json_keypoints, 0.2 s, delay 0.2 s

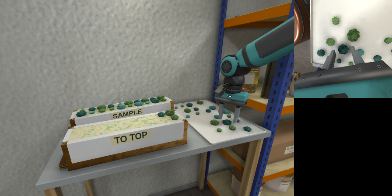R 652 53 31, 0 0 -100, 87 50 0, 48. Camera 184 507 334, 92 -20 -33, -23 -97 -5
{"arm": {"points": [651.6, 52.8, 150.7, 622.1, 36.1, 30.7, 680.9, 70.0, 30.7]}}

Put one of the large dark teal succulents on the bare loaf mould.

{"arm": {"points": [651.5, 53.8, 137.5, 624.6, 38.6, 17.5, 678.2, 69.6, 17.5]}}
